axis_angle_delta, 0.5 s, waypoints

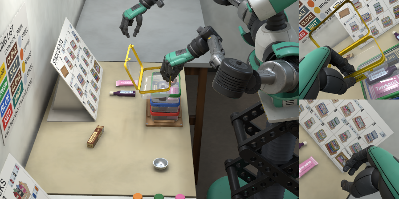R 596 -335 199, 8 3 -100, 94 34 9, 16, tips 15 31 125, 24 63 126, 6 63 125, -10 40 66, -21 39 59. L 440 54 203, 17 -2 -98, -98 -4 -17, 0, tips 14 -40 124, 24 -52 126, 6 -54 125, -11 -43 56, -22 -42 51. Base. Camera 525 1581 1075, -1 -84 -54, -100 0 1

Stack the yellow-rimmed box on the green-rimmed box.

right position: 0.0 0.0 0.0; thumb: 0.0 0.0 0.0; index: 0.0 -0.1 0.0; middle: 0.0 -0.1 0.0; ring: 0.0 0.0 0.0; little: 0.1 0.1 0.0
left position: -3.9 -8.1 0.0; rotation: 0.02 -1.00 -0.08 8.1; thumb: 0.4 -1.9 -0.8; index: -0.3 1.1 -0.5; middle: -0.1 1.0 -0.5; ring: 0.0 0.1 0.0; little: 0.0 0.0 0.0
base: 0.0 0.0 0.0
